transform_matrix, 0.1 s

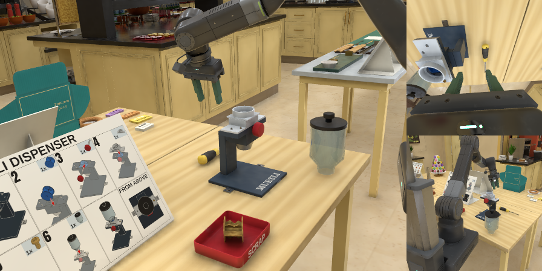R 692 -61 1000, -6 -28 -96, 97 -24 1, 53. Base. Camera 281 1008 1325, 35 -86 -36, -93 -36 -6
matrix: 0.232 0.971 -0.063 0.692 0.928 -0.241 -0.284 -0.061 -0.291 0.008 -0.957 1.000; gripper: 0.053
base: 0.000 0.000 0.000

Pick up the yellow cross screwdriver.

matrix: 0.205 0.975 -0.089 0.724 0.882 -0.223 -0.416 -0.066 -0.425 0.007 -0.905 0.954
